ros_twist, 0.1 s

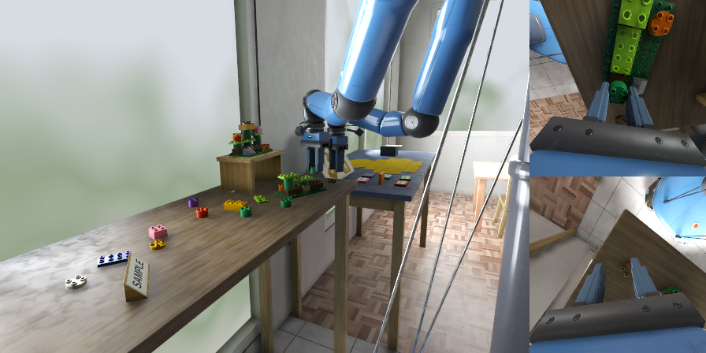R 481 -312 961, 0 0 -100, -80 60 0, 43. L 480 -155 988, 0 1 -100, 97 -23 0, 30. Base. Camera -88 787 1198, 63 -75 -21, -77 -64 -4

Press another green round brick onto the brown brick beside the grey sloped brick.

right_twist: {linear: {x: 0.000, y: 0.000, z: 0.000}, angular: {x: 0.00, y: 0.00, z: 0.00}}
right_gripper: {position: 0.043}
left_twist: {linear: {x: -0.015, y: -0.018, z: -0.085}, angular: {x: 0.00, y: 0.00, z: 0.00}}
left_gripper: {position: 0.000}
cmd_vel: {linear: {x: 0.000, y: 0.000}, angular: {z: 0.00}}
